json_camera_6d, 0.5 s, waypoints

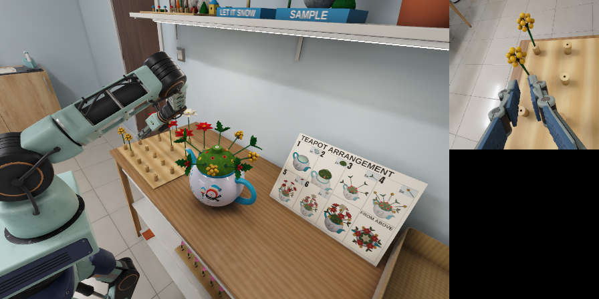R -410 -68 1050, -74 43 52, 39 -36 85, 17. Base. Camera 666, 4 -84 -53
{"arm": {"position": [-0.410, -0.068, 1.050], "rotation": [-0.548, -0.831, -0.094, 0.394, -0.356, 0.848], "gripper": 0.017}, "base": [0.000, 0.000, 0.000]}

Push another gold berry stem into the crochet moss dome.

{"arm": {"position": [-0.456, -0.038, 1.086], "rotation": [-0.528, -0.796, -0.296, 0.301, -0.501, 0.812], "gripper": 0.017}, "base": [0.000, 0.000, 0.000]}
